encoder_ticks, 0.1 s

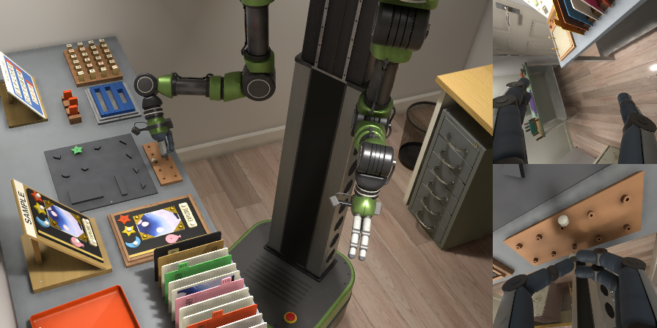R joints 55 -14 101 41 -105 95, 255 -354 29, -18 24 -95, -76 -65 -2, 1, tips 0 -10 129, 12 10 132, -12 7 129. L joints 26 -18 138 0 -110 -1, 404 374 240, 69 32 -65, -59 -28 -76, 126, tips 0 75 145, 12 -74 147, -12 -74 147. Torso joints 740. Base. Camera 1414 688 1434, -62 -40 -68, -60 80 8
2675,1885,3200,2509,856,3126,1,0,-10,129,12,10,132,-12,7,129,2341,1839,3619,2052,795,2040,126,0,75,145,12,-74,147,-12,-74,147,740,0,0,2048

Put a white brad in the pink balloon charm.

2611,1877,3230,2527,881,3192,0,0,-7,128,12,6,129,-12,7,130,2341,1839,3619,2052,795,2040,126,0,75,145,12,-74,147,-12,-74,147,740,0,0,2048
